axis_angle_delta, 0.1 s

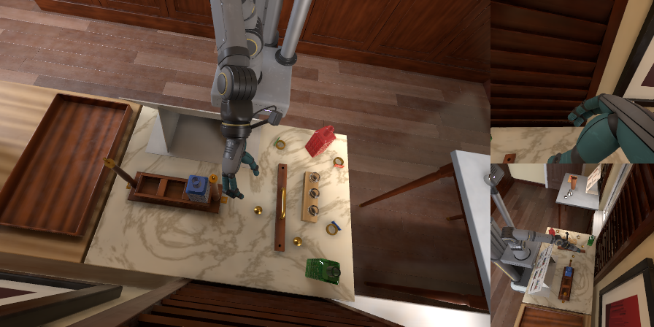R 538 67 299, 26 50 -83, 88 -47 -1, 55, tips 12 5 105, 18 72 106, 4 73 105. Base. Camera 705 44 802, -39 2 -92, -13 99 8

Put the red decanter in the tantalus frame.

position: 0.5 7.8 0.2; rotation: 0.16 -0.15 -0.98 6.4; thumb: 0.0 0.0 0.0; index: 0.0 0.0 0.0; middle: 0.0 0.0 0.0
base: 0.0 0.0 0.0
